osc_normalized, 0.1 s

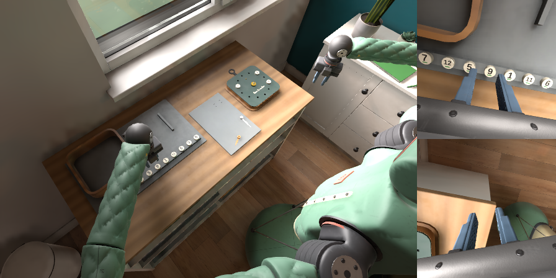R 455 -512 90, 0 0 -100, -94 -34 0, 30. L 721 326 81, 0 0 -100, -8 -100 0, 33. Base. Camera 303 452 968, 32 -36 -88, -73 -69 1

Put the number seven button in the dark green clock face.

[0.000, 0.000, 0.000, 0.000, 0.000, 0.000, 0.45, -0.003, 0.167, -0.033, 0.000, 0.000, 0.000, 0.41, 0.000, 0.000, 0.000]
